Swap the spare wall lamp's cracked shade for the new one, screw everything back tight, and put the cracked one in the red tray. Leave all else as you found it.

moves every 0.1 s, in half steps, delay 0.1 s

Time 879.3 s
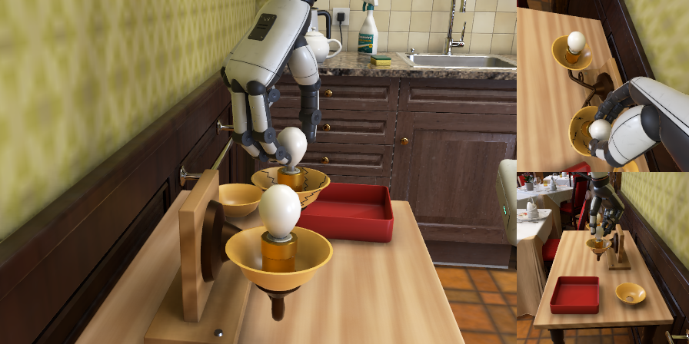C520 R512557433523594525434534433035t522538676i534594678m509595678r485560579l469559572e612469478

R507496498498422499500
R507496498498422499500
R508496501498420499500
R508496501501416498500
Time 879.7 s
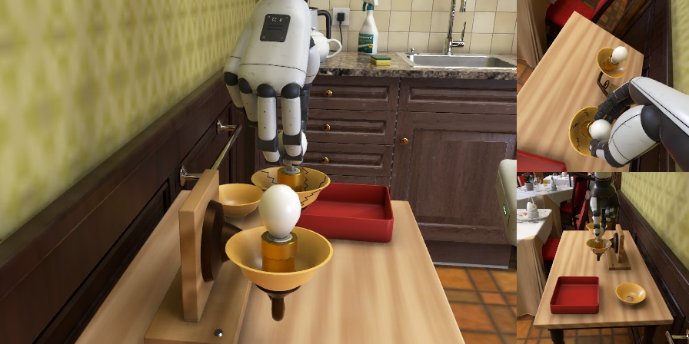C520 R512556433505594533483534407035t521538676i534594678m509595678r485561579l468559572e607472477

R508496501501416498500
R508496501501414498500
R507496503501414498500
R507496503501416498500
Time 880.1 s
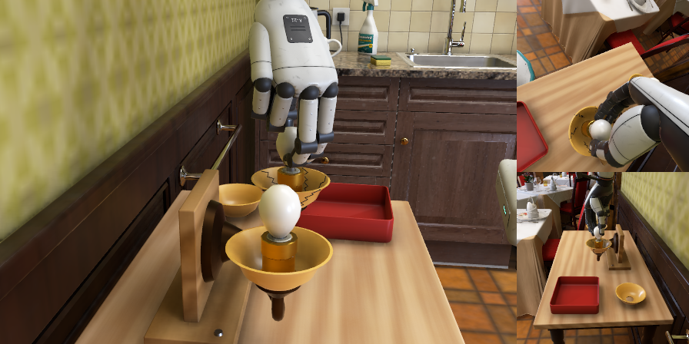C520 R512556433485594531535534413035t521538676i534594678m509595678r485561579l468559572e603476476

R507496503501428496500
R506496502501442496500t501521495r500501500
R504496500501468498500
hold
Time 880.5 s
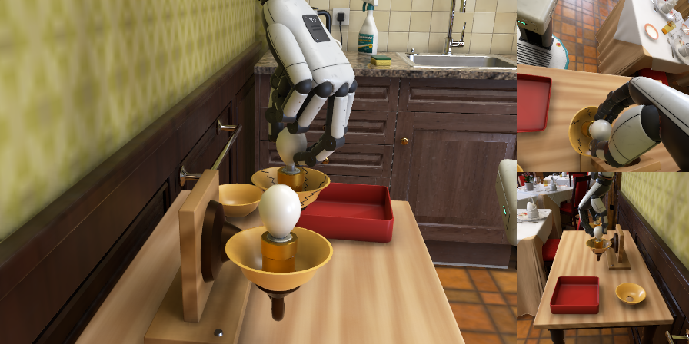C520 R512556433473594520573534440035t522538677i534594678m509595678r485561579l468559572e599479473

hold
R502498501500500500500
hold
hold
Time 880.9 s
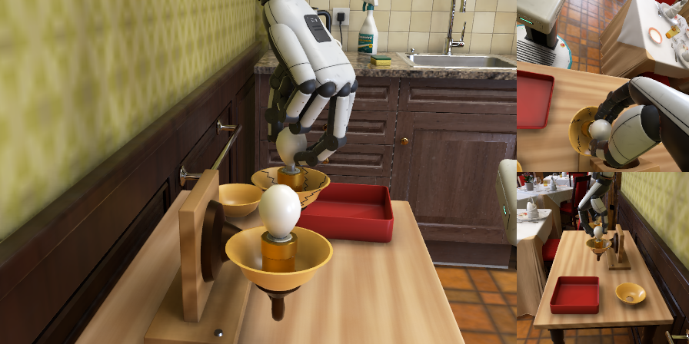C520 R512556433472594520574534442035t522538677i534594678m509595678r485561579l468559572e599479473

hold
R502498501
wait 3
Rt500520495i498490498
Rt500510498i499495499m500495498
R504496500501500498500t500499500i500500499m500500501
Ri500501500m500501500
R503496499500506500500t500499500i500502500m500502500r501500500l499500500
R503496499500524500500t500499499i500502500m500502499
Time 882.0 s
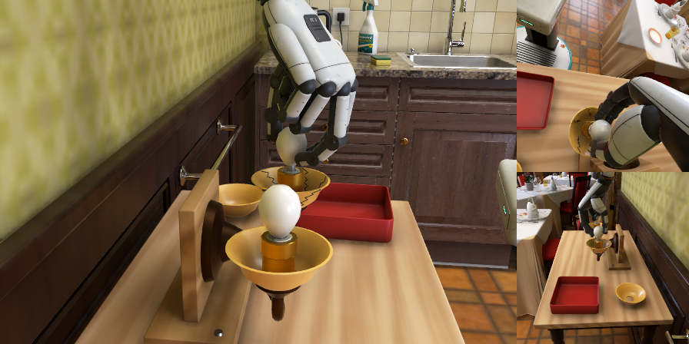C520 R512556433473594520574534442039t522535677i534595677m509596679r485561579l468559572e598480473

R501498498500546500500t500498500i500503500m500503500
R498498499496568499500t500497500i500504500m500504500r499499502l502497503
R497496501493582497500t499497500r499497509l501499504
R497496503488588498500t499499500r499498506l501499506
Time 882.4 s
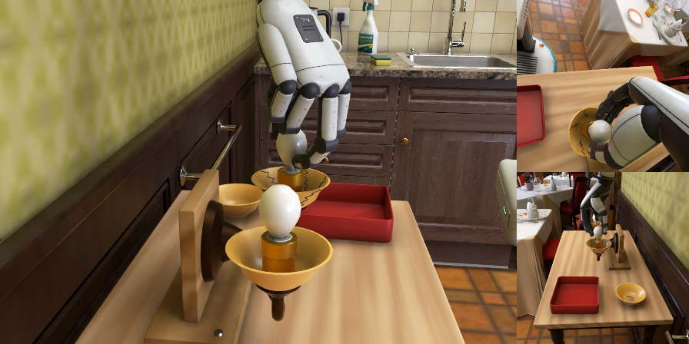C520 R512556432485595529546533417046t522533677i534599678m509600678r486560581l468557574e600478475

R497496503485590499500i499501500r500499504l501499504
R498496506482590502500r501497505l502497505
R500496506481590506500l502498505
R502496507479588509500r500498504l501499504
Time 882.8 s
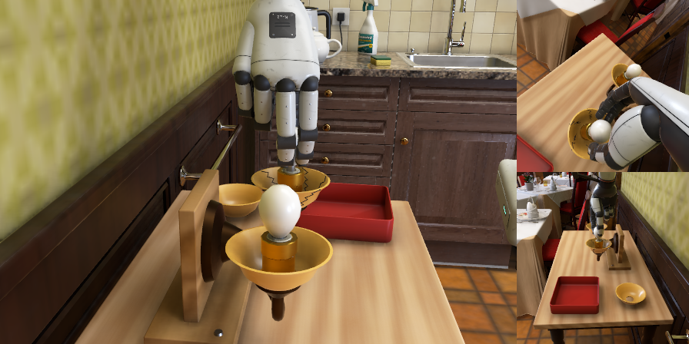C520 R512556433503597525491525404048t521532677i534601678m509601678r486557588l469556579e606472479

R502494507481584512500r499500502
R504496508484574513500r499501502l500500502
R504496506489568513500r500501502
R505496504491560512500r500501502
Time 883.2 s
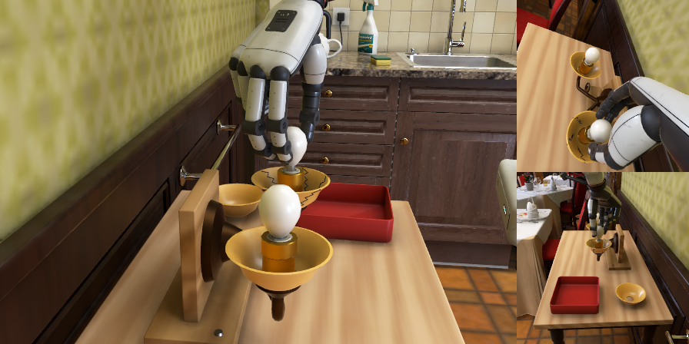C520 R512556433508599508435512425048t521532677i533601678m509601678r486556592l470555583e621464484

R504496501494550511500r500501501
R504498501497546509500
R504498501499544508500
R504498501500542506500
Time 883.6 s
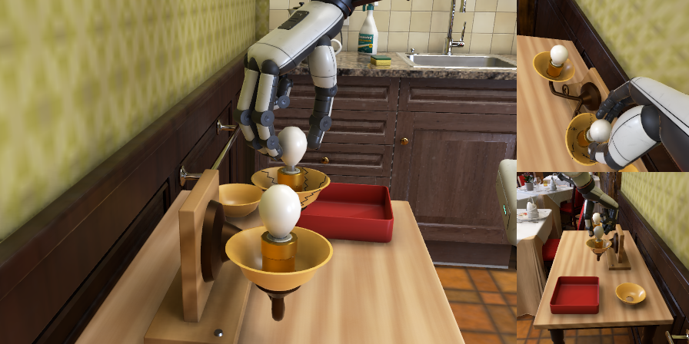C520 R512556433504600500410504458048t521532677i533601678m509601678r486557594l470555584e631461486

R504498501500542504500
R503498503501544503500
R502498501501546503500
R502498501503548503500
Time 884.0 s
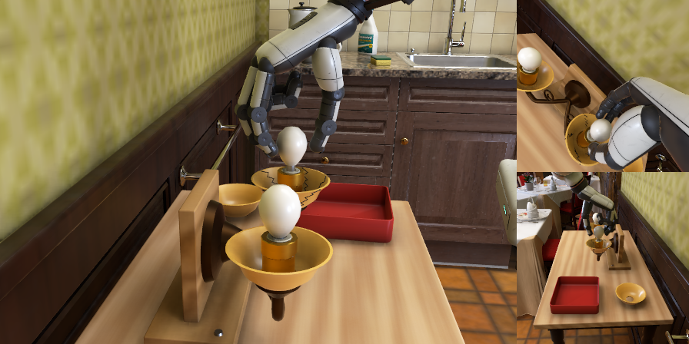C520 R512556433501600498400501494048t521532677i533601678m509601678r486557594l470555584e634460484

R501498503503544503500
R499496502502528501500
hold
R501498503502500501500
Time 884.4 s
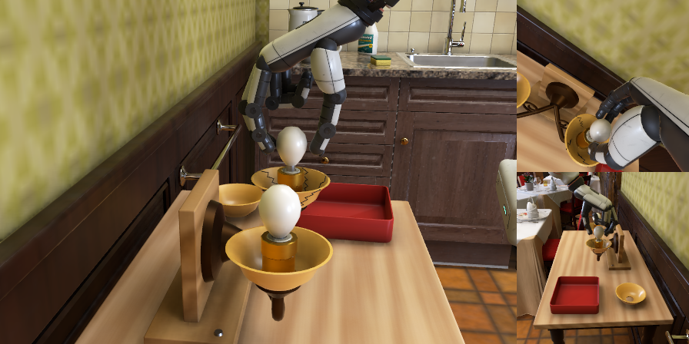C520 R512556433500600499402500519048t521532677i533601678m509601678r486557594l470555584e632461482

hold
hold
hold
hold
R504500501
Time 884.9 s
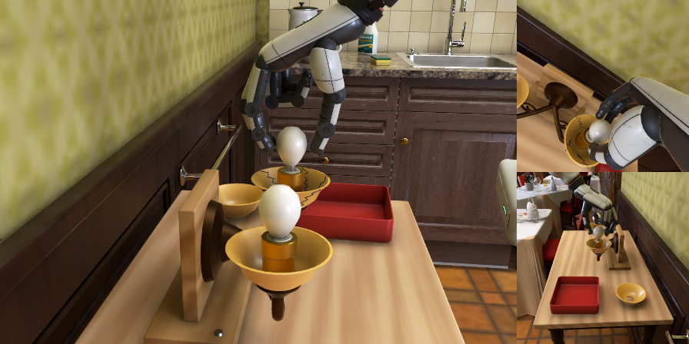C520 R512556433499600499402500519048t521532677i533601678m509601678r486557594l470555584e632461482

hold
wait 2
Rt500505500i500496501m500494500
hold
R502500501500498500500t500505500i500495500m500494500
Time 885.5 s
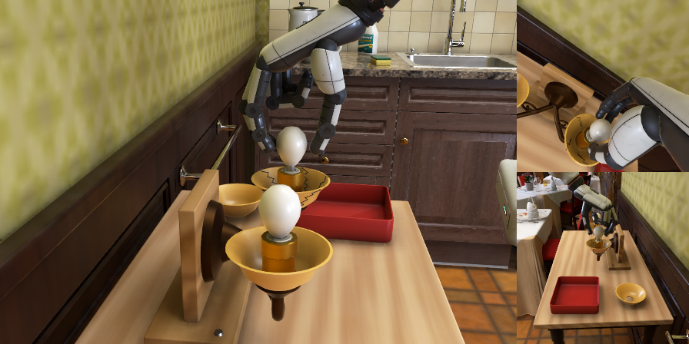C520 R512556433499600500402500519043t521534677i533599678m509598678r486557594l470555584e632461482

Rt500504500i500493500m500499500
Rt500499500i500493500
R502498501500496500500t500504499i500497499m500496499
R501498503500480500500t501513497i499494498m500492497r500501496l501501497
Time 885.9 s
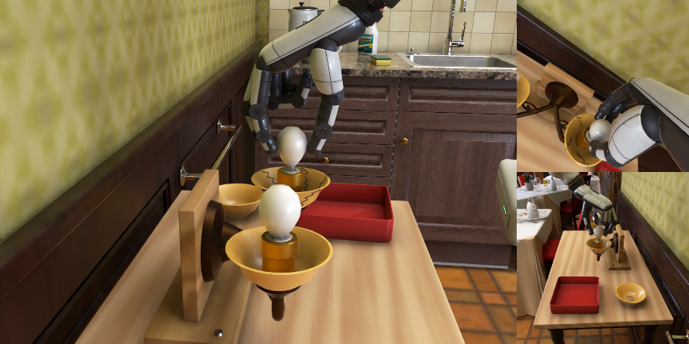C520 R512556433499600500402500518038t521536677i534595679m509597679r486557594l470555584e632461482

R504500501500462500500t502522495i499491497m500489496r500500496l501501496
R504498501498454499500t502523494i499489497m500489496r500500496
R503498503498452499500i498488497m499488496r500500496l501501496
R501498503500454500500r500500496
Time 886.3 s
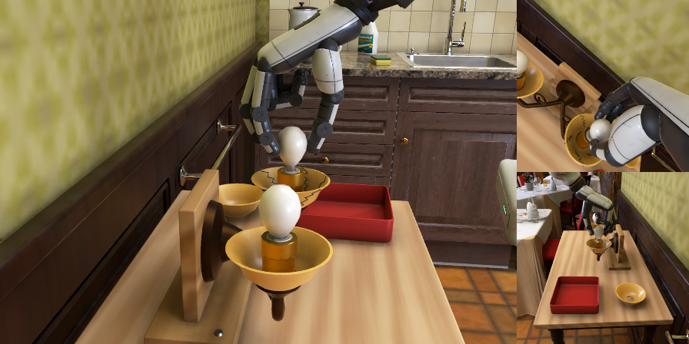C520 R512556433500600500400500495035t521538676i534594678m509595678r486557590l470556581e634460484

R501498503500456500500r500501496l501501497
R501498503498458499500m500488496r500501496l500501497
R501498503498460499500
R502498501498458499500r500501496l500501497
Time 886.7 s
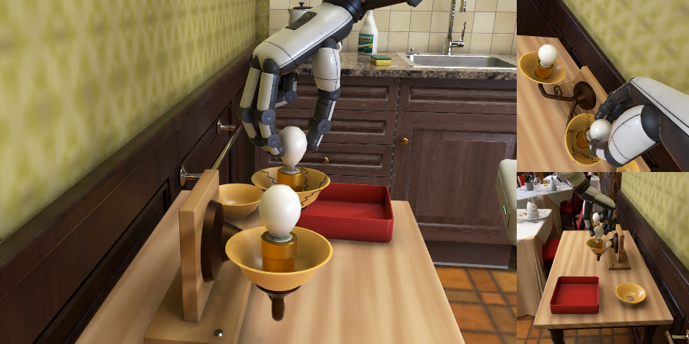C520 R512556433500600500408500462035t522538676i533594678m508595678r486558585l470557576e633460486

R502498501498456499500
R502498501498452499500t501522494r499501497l500501498
R502498501498448499500
R502496501498442499500i499489497r499502498l500501499
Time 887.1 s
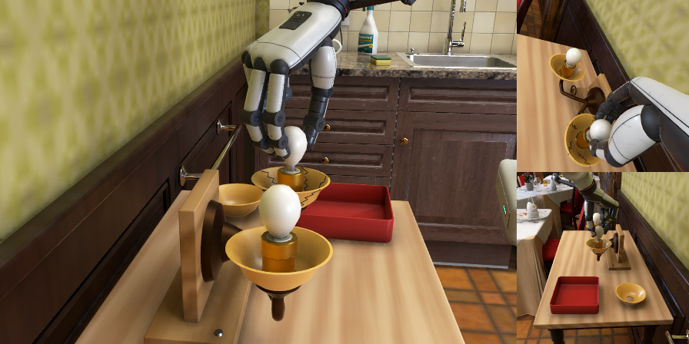C520 R512556433500600500425500433035t522538677i533594678m508594678r486559581l469559573e629461487

R502496501500436500500
R502494501500428500500
R503492503499422497500
R501492503499416497500
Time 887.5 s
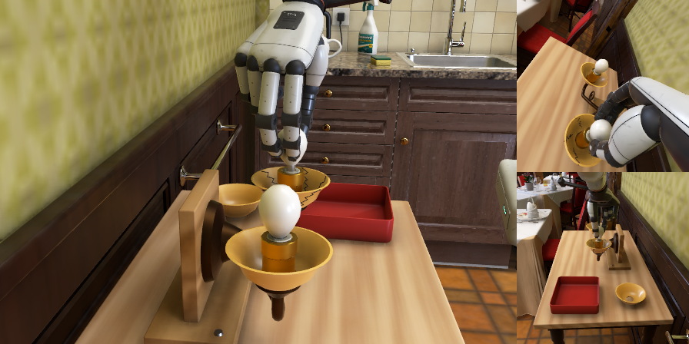C520 R512556433499600500464500407035t521537677i534593678m508594678r485560580l469560572e618465486

R502490501501414498500
R502490501501416498500
R503494503501418496500
R501498503501430496500
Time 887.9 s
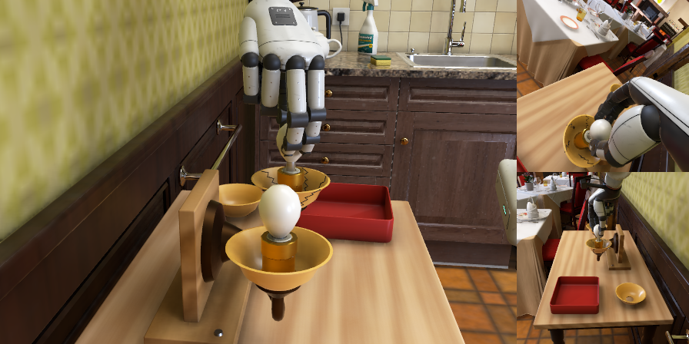C520 R512554433498600499527500404035t521538677i534593678m509594678r485560580l469560572e600476483

R502500501503446497500
R504500501503468497500
hold
hold
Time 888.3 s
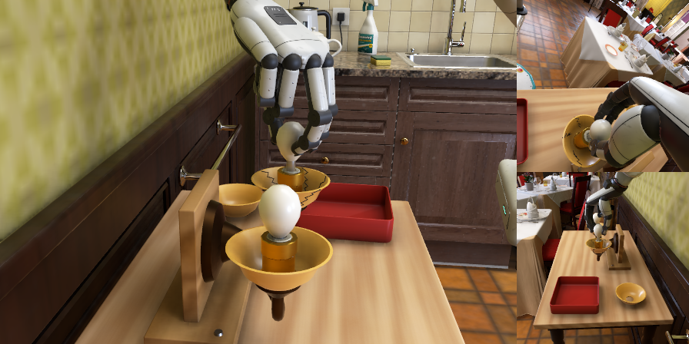C520 R512554433499600499564500423035t521538677i534593678m509594678r485560580l469560572e588487479

hold
R502486501
R504470501
R516446504500506500500
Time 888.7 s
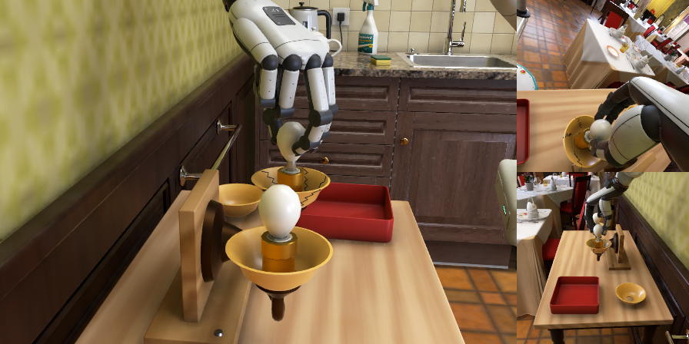C520 R512554433500600500564500423035t521538677i534593678m509594678r485560580l469560572e588488479

R528426504500516500500
R539418504500534500500
R544424503500552500500
R545432504500562500500
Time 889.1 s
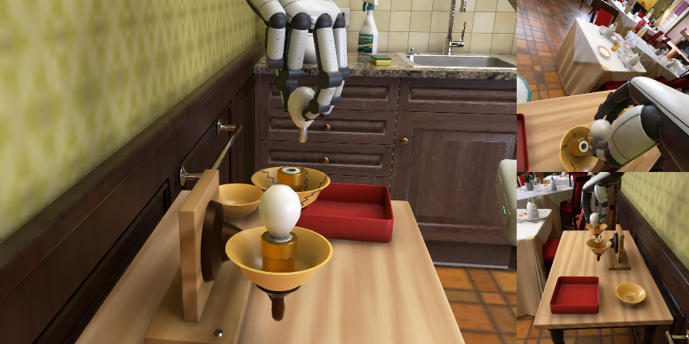C520 R518538433500600500549500413035t521538677i534594678m509594678r485560580l469560572e601476483

R546438502499568502500
R546448502499570502500
R550456504499570502500
R554468503499570502500
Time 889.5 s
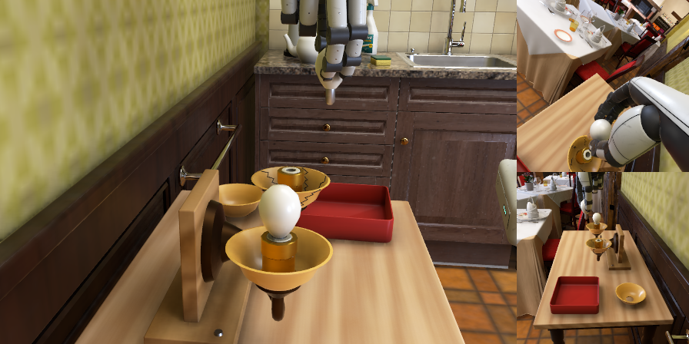C520 R526527433501600500506500400035t521538677i534594678m509594678r485560580l469560572e620464487

R559490503499570504500
R559512503499570504500
R546532502499566502500
R532542501499560502500
